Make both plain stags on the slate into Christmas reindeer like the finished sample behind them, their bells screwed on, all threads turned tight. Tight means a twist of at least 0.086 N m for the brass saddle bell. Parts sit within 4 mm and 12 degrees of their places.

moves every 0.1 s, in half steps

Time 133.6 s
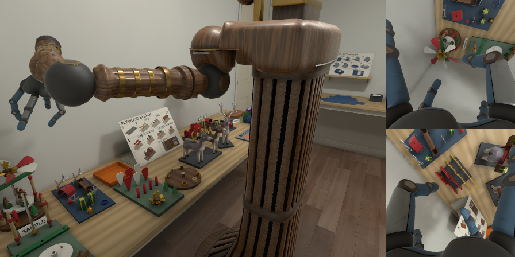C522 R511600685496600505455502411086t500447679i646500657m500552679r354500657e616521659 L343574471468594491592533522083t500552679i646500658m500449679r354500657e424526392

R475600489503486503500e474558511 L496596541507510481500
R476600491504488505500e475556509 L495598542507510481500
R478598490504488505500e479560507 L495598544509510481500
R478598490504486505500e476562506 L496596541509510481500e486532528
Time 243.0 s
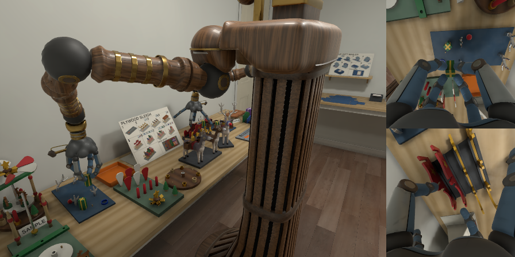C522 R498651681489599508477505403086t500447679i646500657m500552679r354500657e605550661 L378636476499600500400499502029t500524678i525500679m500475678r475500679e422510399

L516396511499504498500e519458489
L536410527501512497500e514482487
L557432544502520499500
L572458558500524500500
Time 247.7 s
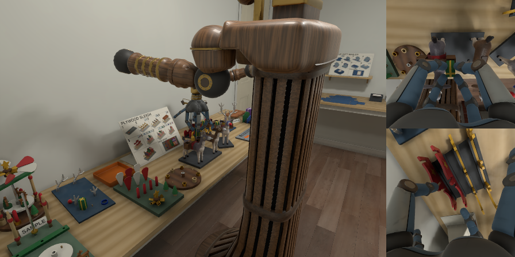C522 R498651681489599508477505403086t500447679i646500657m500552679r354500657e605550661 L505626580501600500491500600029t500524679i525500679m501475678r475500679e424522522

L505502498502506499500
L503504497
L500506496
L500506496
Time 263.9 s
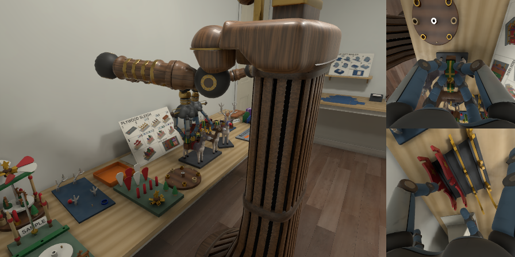C522 R498651681489599508477505403086t500447679i646500657m500552679r354500657e605550661 L489627561502600497401502490029t500523679i525499679m500474679r476500679e411525500

L500510496
L501510497
L501510497
L501510497
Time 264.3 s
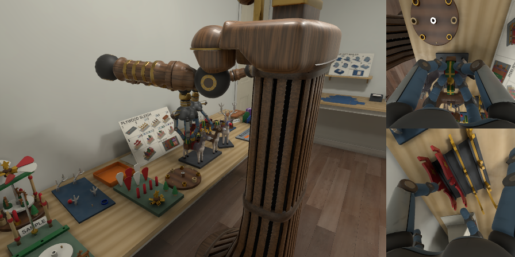C522 R498651681489599508477505403086t500447679i646500657m500552679r354500657e605550661 L489630561502600497401502490029t500523679i525499679m500474679r476500679e411526500

L501510497
L500510496
L498510496
L499510498
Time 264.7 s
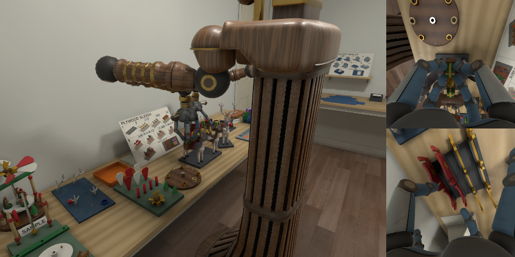C522 R498651681489599508477505403086t500447679i646500657m500552679r354500657e605550661 L489633561502600497401502490029t500523679i525499679m500474679r476500679e411528500

L501510497
L501510497
L501510497
L500510496
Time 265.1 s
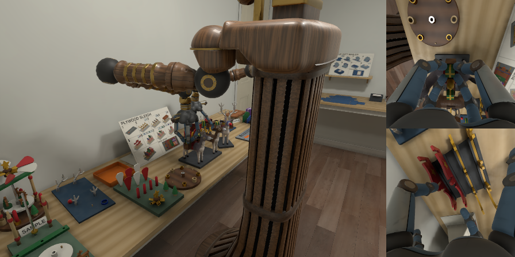C522 R498651681489599508477505403086t500447679i646500657m500552679r354500657e605550661 L489635561502600497401502490029t500523679i525499679m500474679r476500679e411530501

hold
L501502497
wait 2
Lt500496498i495499498m500507497r505500498
Lt500499499i498500499m500502499r502500499
Lt500501500i501500500m500499500r499500500
Lt500501500i501500500m500499500r499500500
Lt500502500i502500500m500498500r498500500
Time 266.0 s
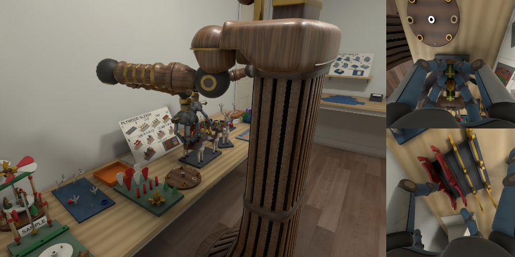C522 R498651681489599508477505403086t500447679i646500657m500552679r354500657e605550661 L489636561502600497401502490032t500524680i526499679m500472679r474500679e411531501

Lt500502500i503500500m500498500r498500500
Lt500507500i506500500m500494500r494500500
hold
Li503501500m500497500
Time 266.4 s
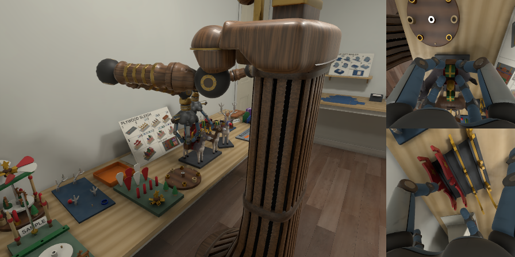C522 R498651681489599508477505403086t500447679i646500657m500552679r354500657e605550661 L489636561502600497401502490044t500531679i532499679m500467679r469500679e412531501

Lm500501500
Lm500501500
hold
L498494496e499494498
L496476495e500480496
L488456492500496500500e494468481
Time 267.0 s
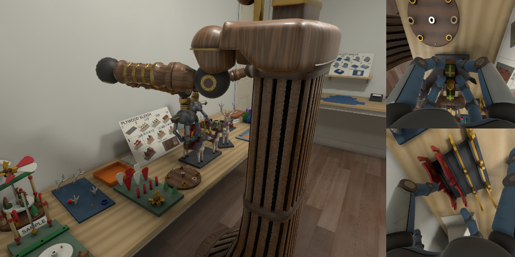C522 R498651681489599508477505403086t500447679i646500657m500552679r354500657e605550661 L489635561502600497401502490044t500532679i532500679m500468679r468500679e411529500

L463452481500484500500e487466456
L439460471500472500500e475470424
L418478460500466500500e473480407
L407492459501462502500e475488400
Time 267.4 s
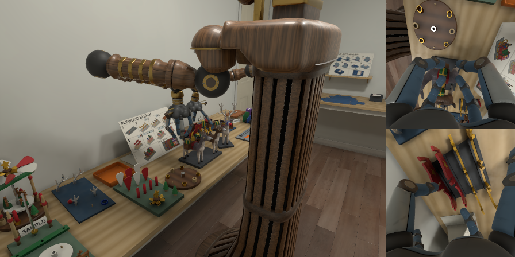C522 R498651681489599508477505403086t500447679i646500657m500552679r354500657e605550661 L476626555503600498404502472044t500532679i532500679m500468679r468500679e407522485

L404498458499460503500e480492402
L404500458499460503500e486490405
L406500457499460503500e492490409
L406500457501458502500e497492411
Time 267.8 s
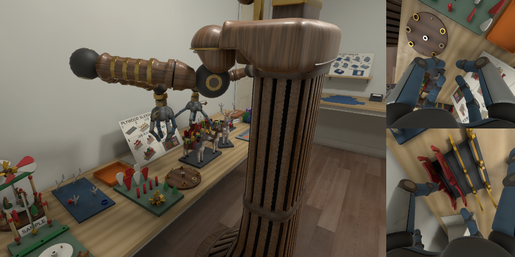C522 R498651681489599508477505403086t500447679i646500657m500552679r354500657e605550661 L455626546502600498417501444044t500532679i532500679m500468679r468500679e404519463

L406500457501460502500e501494419
L404498458499460503500e502494422
L404500458499460503500e506498430
L406500457500460500500e508498431
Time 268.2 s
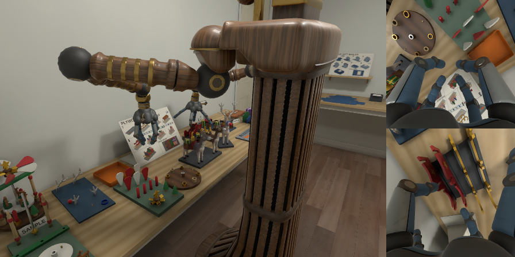C522 R498651681489599508477505403086t500447679i646500657m500552679r354500657e605550661 L434626537502600499439500421044t500532679i532500679m500468679r468500679e405518444

L406498457501460502500e510496439
L404500458499460503500e509500452
L406500457499460503500e509502457
L407500459499460503500e508506459
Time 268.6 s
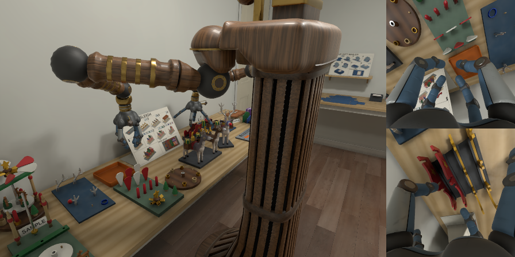C522 R498651681489599508477505403086t500447679i646500657m500552679r354500657e605550661 L412626528502600499466500406044t500532679i532500679m500468679r468500679e407517431

L407506459501460502500e508508468
L409516460501462502500e506514473
L421538465499466503500e500530485
L438564473499474503500e494548501
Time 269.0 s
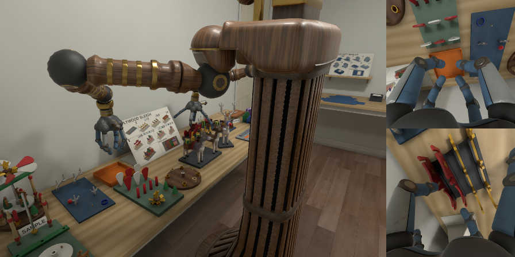C522 R498651681489599508477505403086t500447679i646500657m500552679r354500657e605550661 L392630520501600500495500400044t500532679i532500679m500468679r468500679e409521424

L464584483499484503500e492552510
L486586493e491556515
L499572498501498502500e493548514
L504552498
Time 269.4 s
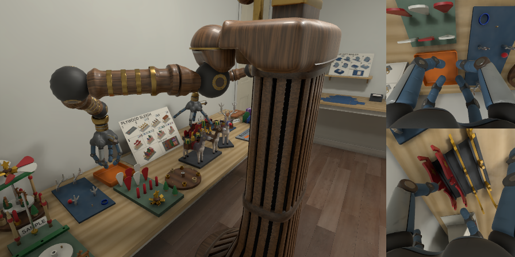C522 R498651681489599508477505403086t500447679i646500657m500552679r354500657e605550661 L387648517501600500503499400044t500532679i532500679m500468679r468500679e407532425

L504528500
hold
hold
L502498499
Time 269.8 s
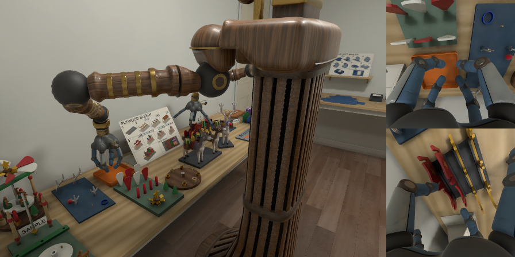C522 R498651681489599508477505403086t500447679i646500657m500552679r354500657e605550661 L387652517501600500502500400044t500532679i532500679m500468679r468500679e407534426

hold
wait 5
B500497500
L502498499 B500490500
B501479500
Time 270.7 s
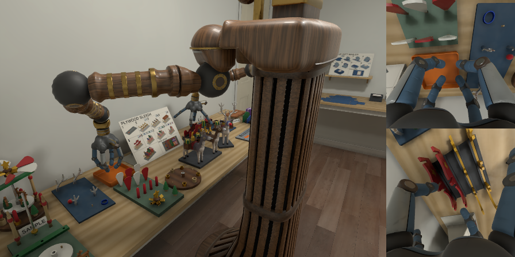C522 R499651682489599508477505403086t500447679i646500657m500552679r354500657e606550663 L388652518501600500502500400044t500532679i532500679m500468679r468500679e408534427

R506500504500500500500 L506496504 B501468500
R507502506 B501458500
B501450499
B501444499
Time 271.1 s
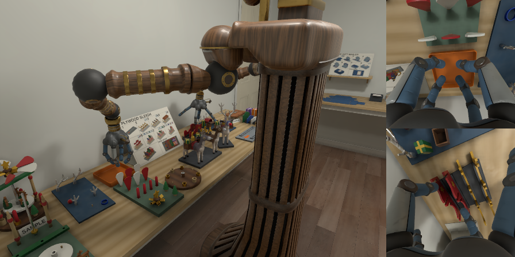C522 R510651696490599508477506403086t500447679i646500657m500552679r354500657e617550676 L399652533501600500502500400044t500532679i532500679m500468679r468500679e418534442

B502440500
B502438500
B502438500
B501440499
